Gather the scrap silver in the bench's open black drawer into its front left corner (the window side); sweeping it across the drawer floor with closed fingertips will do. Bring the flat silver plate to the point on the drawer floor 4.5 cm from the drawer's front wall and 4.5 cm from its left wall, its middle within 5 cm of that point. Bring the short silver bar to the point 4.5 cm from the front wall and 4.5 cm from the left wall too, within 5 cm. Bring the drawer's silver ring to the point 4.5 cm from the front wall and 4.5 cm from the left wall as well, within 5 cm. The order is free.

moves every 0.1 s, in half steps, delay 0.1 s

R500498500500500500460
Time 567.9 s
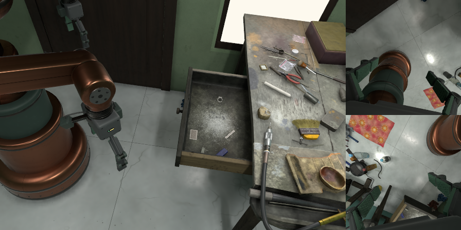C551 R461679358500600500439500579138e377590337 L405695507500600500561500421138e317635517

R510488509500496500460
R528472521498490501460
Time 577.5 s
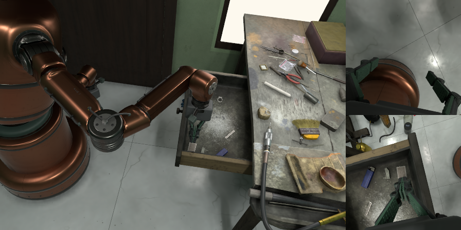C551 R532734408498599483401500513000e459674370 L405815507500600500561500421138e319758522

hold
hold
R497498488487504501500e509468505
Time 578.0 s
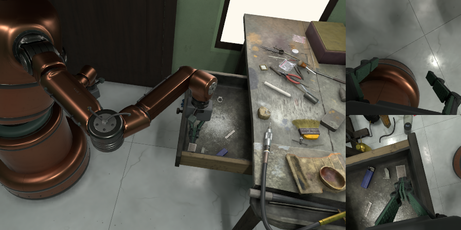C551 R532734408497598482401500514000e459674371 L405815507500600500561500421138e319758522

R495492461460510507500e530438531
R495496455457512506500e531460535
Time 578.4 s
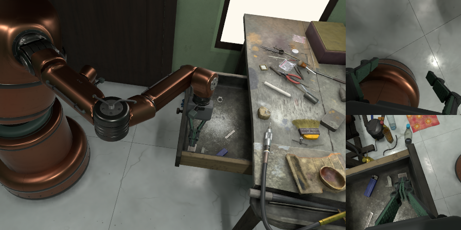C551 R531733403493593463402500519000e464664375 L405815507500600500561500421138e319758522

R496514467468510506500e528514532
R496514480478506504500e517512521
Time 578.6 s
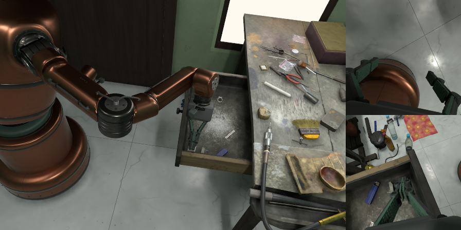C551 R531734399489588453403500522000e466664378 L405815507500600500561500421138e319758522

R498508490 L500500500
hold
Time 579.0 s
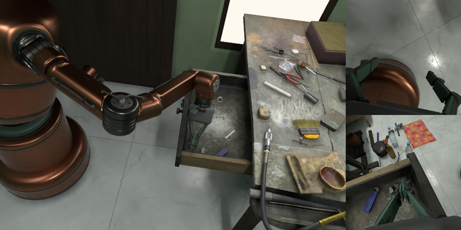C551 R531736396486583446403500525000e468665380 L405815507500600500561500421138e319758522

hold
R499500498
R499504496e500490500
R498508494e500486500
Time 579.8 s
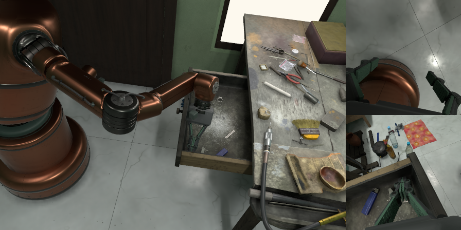C551 R530737396486583446403500525000e468664380 L405815507500600500561500421138e319758522

R497514497
R499516496
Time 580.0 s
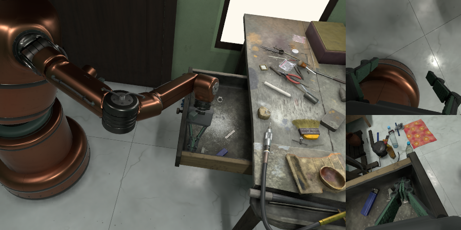C551 R530738395486583446403500525000e468663380 L405815507500600500561500421138e319758522

R499514496
R500498500
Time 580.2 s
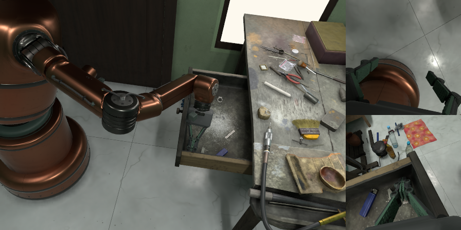C551 R530739395486583446403500525000e468664380 L405815507500600500561500421138e319758522

hold
hold
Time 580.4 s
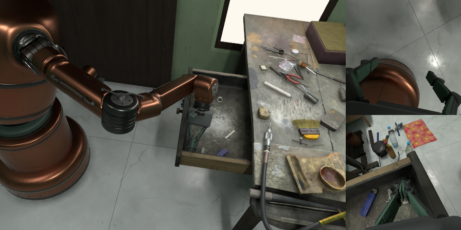C551 R530739395486583446403500525000e468664380 L405815507500600500561500421138e319758522

hold
hold
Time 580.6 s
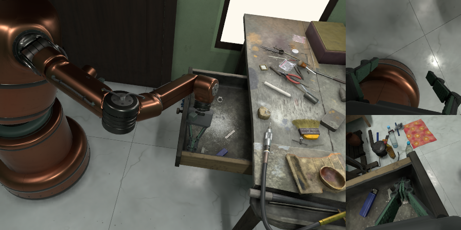C551 R530739395486583446403500525000e468664380 L405815507500600500561500421138e319758522

hold
R500500506500498500500
R502502516500494500500
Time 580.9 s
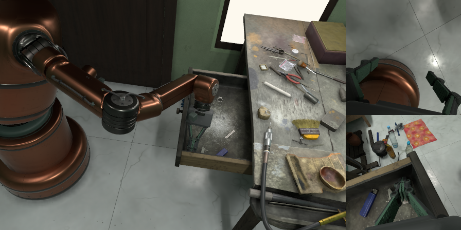C551 R530739395486583446403500525000e468664380 L405815507500600500561500421138e319758522

R509502533500488500500
R513502549500482500500
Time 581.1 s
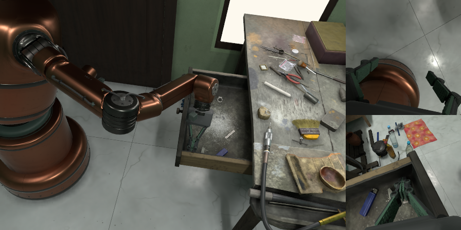C551 R530739396487583446403500524000e468664380 L405815507500600500561500421138e319758522

R515502569502476499500
R516502588506476500500e520514529
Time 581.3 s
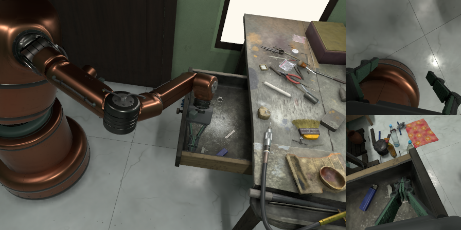C551 R531739398489583445402500520000e469666381 L405815507500600500561500421138e319758522

R513502603513482499500e525514535
R511504614519490499500e526516539
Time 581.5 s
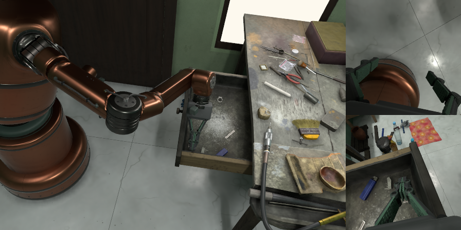C551 R533739404493583445401500514000e471667383 L405815507500600500561500421138e319758522

R509504619523496497500e527512541
R510504621527498498500e524510538
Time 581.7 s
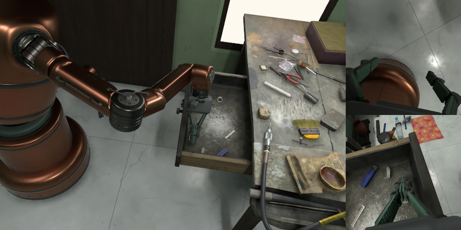C551 R534739413495585448400500510000e473668386 L405815507500600500561500421138e319758522

R509504624527498498500e525512542
R510504623527500498500e523524542
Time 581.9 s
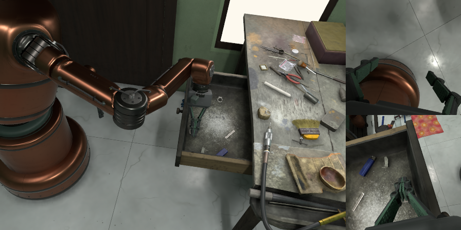C551 R535739422496588453400500509000e475669390 L405815507500600500561500421138e319758522

R509504624527500498500
R509504624527500498500
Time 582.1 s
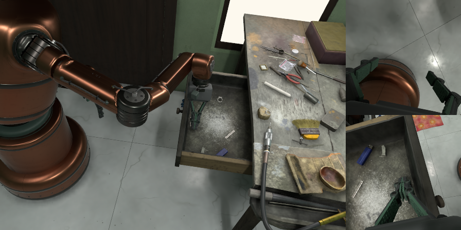C551 R535739431496591459400500509000e477671393 L405815507500600500561500421138e319758522

R509504624527500498500
R509504624527500498500
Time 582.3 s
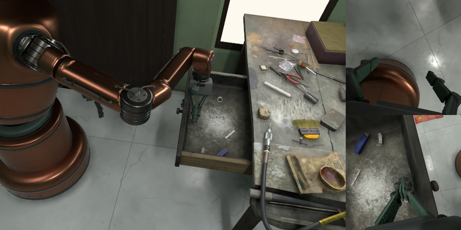C551 R536739441497594466400500509000e479673396 L405815507500600500561500421138e319758522

R510504623527500498500
R510506621527500498500
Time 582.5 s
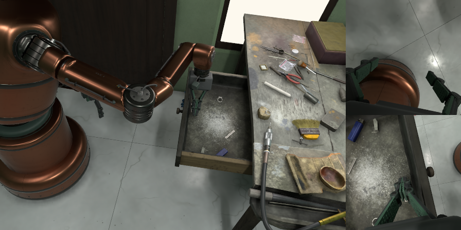C551 R537739450497596472400500509000e480676401 L405815507500600500561500421138e319758522

R510506617525500499500
R508506611523500497500
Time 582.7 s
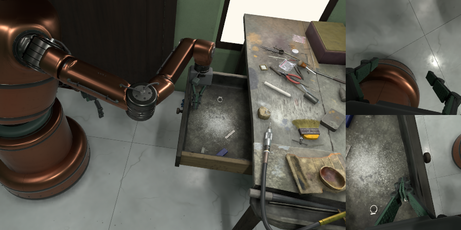C551 R538739459498598479400500509000e482678405 L405815507500600500561500421138e319758522

R507504598516500498500
R506504584
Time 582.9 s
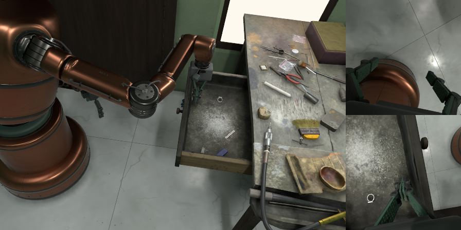C551 R539739468498599485400500509000e483680409 L405815507500600500561500421138e319758522

R504504565
R502504549
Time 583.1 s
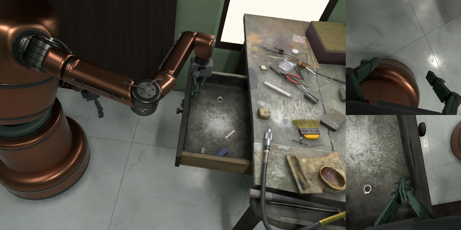C551 R539739475499599488400500509000e484682413 L405815507500600500561500421138e319758522

R501504530
hold
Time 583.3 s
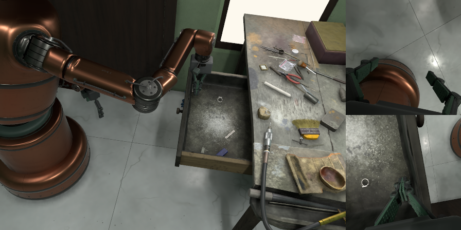C551 R540739480499599489400500509000e485683417 L405815507500600500561500421138e319758522

hold
hold
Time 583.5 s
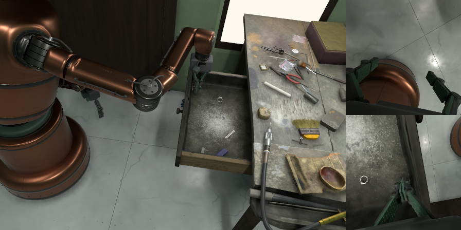C551 R540739481499599489400500509000e486683418 L405815507500600500561500421138e319758522

hold
hold
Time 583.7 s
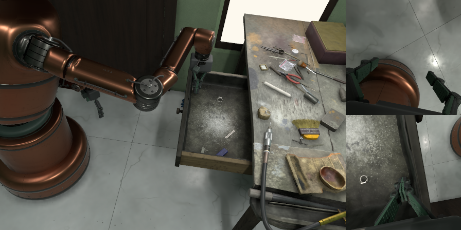C551 R540740482499599489400500509000e486683419 L405815507500600500561500421138e319758522

hold
hold
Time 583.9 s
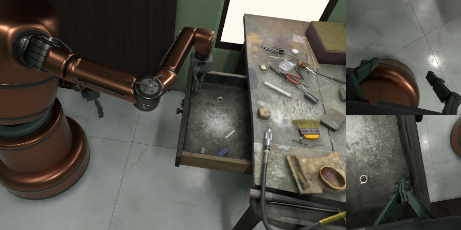C551 R540740482499599489400500509000e486683419 L405815507500600500561500421138e319758522

hold
hold
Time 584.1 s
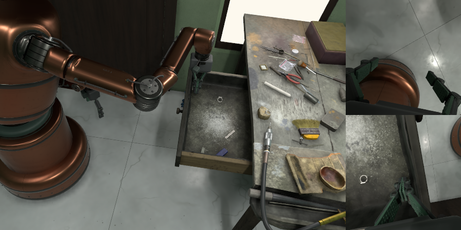C551 R540740482499599489400500509000e486683419 L405815507500600500561500421138e319758522

hold
R501500491
R500496483
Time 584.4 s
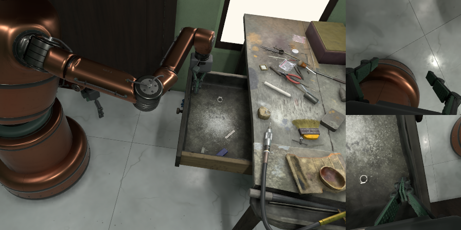C551 R540740482499599489400500509000e486683419 L405815507500600500561500421138e319758522

R498484468
R500470457500498500518
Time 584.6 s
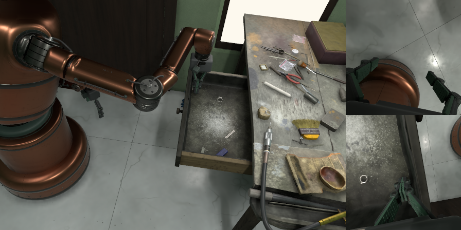C551 R540739482499599489400500509000e486683418 L405815507500600500561500421138e319758522

R511460463500484500500
R526458474498470501500
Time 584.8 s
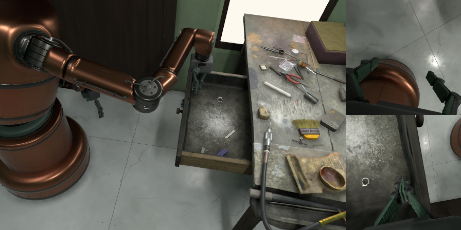C551 R540738478499599489400500509000e485682415 L405815507500600500561500421138e319758522

R539466484496458500500
R545472488494452500500
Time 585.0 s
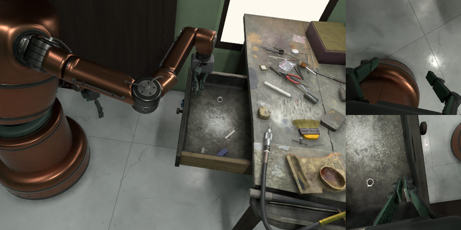C551 R541735476500599489400500503013e485680414 L405815507500600500561500421138e319758522

R547478488496450500500
R548482490496448500500
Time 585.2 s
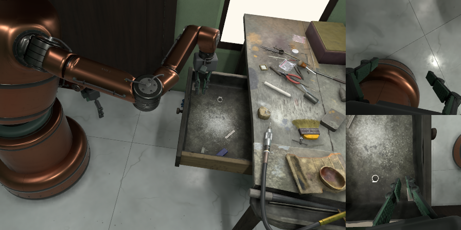C551 R545733475501599488400500490018e486679415 L405815507500600500561500421138e319758522

R546488490495448498500
R546490492497448497500
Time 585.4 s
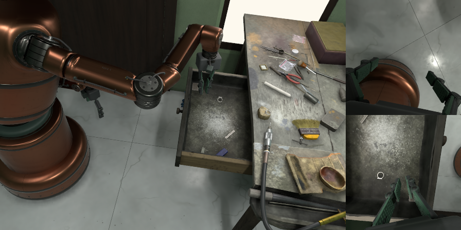C551 R548731474503599487403499477018e486677417 L405815507500600500561500421138e319758522

R546496490497448497500
R546500490497448497500
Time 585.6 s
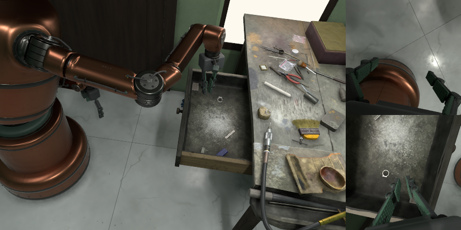C551 R552730473505599486407500463018e487677418 L405815507500600500561500421138e319758522

R546504490496448495500
R544508491496452495500
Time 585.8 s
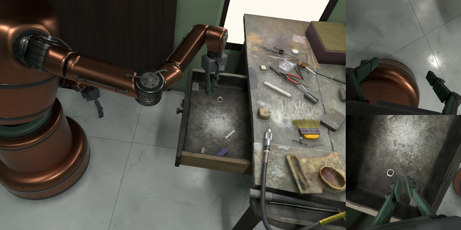C551 R556730472507599487413500450018e487676419 L405815507500600500561500421138e319758522

R532508494497464497500
hold
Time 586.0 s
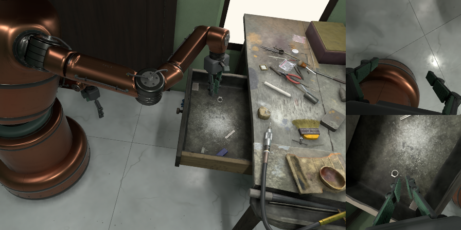C551 R559731472510599487421500439018e487676419 L405815507500600500561500421138e319758522

hold
hold
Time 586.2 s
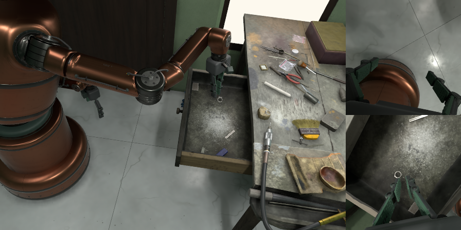C551 R561731471511598487426500433018e487676420 L405815507500600500561500421138e319758522

hold
hold
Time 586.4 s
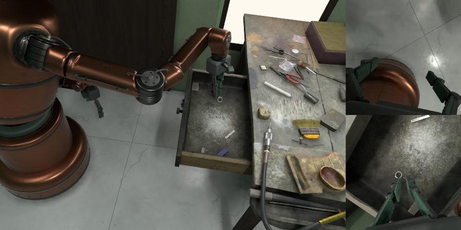C551 R561731471512598487427500432018e487676420 L405815507500600500561500421138e319758522

R513498490
R529498482
R548504470
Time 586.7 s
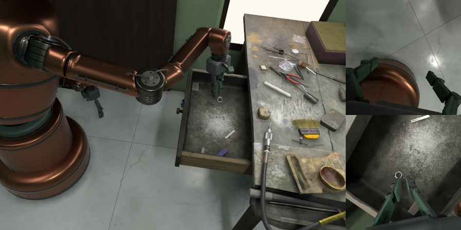C551 R562731471512598487427500432018e487676420 L405815507500600500561500421138e319758522

R559510464
R555514465
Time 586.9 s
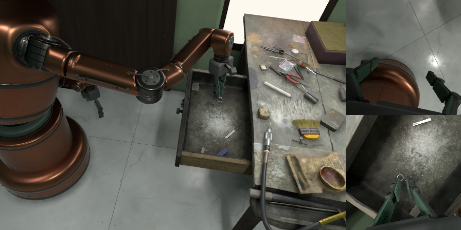C551 R565731469512598487427500432018e488675422 L405815507500600500561500421138e319758522

R545514471
R527520483
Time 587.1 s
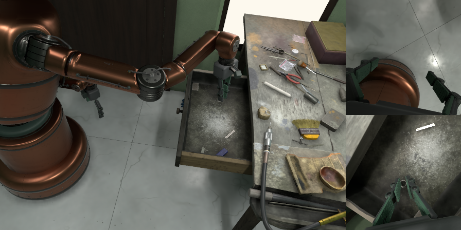C551 R570733466511599487427499432018e488675424 L405815507500600500561500421138e319758522

R515526490
R505530496
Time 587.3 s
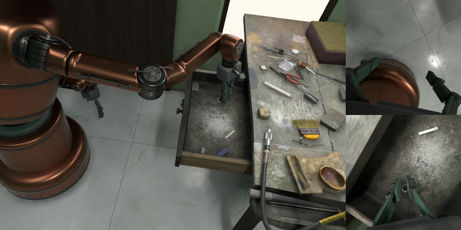C551 R572734464511599487426499432018e489676426 L405815507500600500561500421138e319758522

R500526500
R494518507
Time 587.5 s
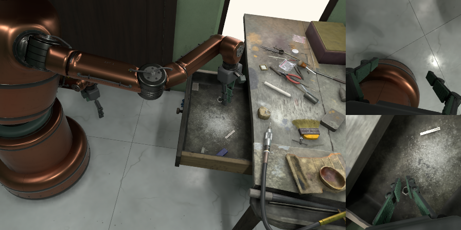C551 R573736463511598487427499432018e489677426 L405815507500600500561500421138e319758522

R486508514
R475502525e497498488
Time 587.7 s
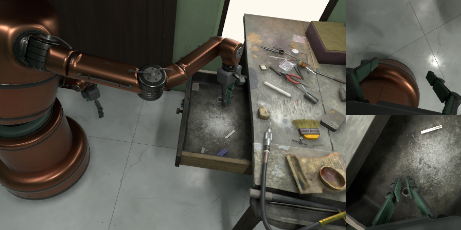C551 R573738464512598487427500432018e488678426 L405815507500600500561500421138e319758522

R464500538
R452500552
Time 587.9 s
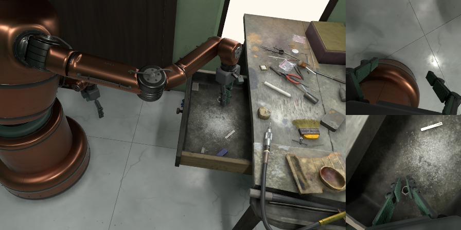C551 R572739465512598487427500432018e488678426 L405815507500600500561500421138e319758522

R439500563503500501500
R433500570503500503500
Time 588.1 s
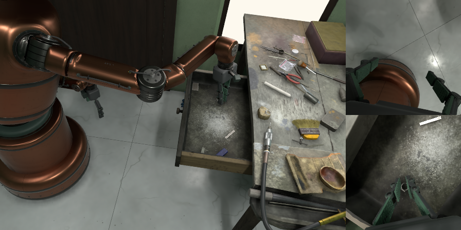C551 R569739469512598487427500432018e488678425 L405815507500600500561500421138e319758522

R431500571504500505500
R436500566504500505500
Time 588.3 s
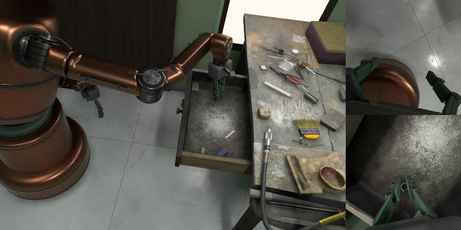C551 R564739474512598487427500432018e488679424 L405815507500600500561500421138e319758522

R444500559504500505500
R456500546
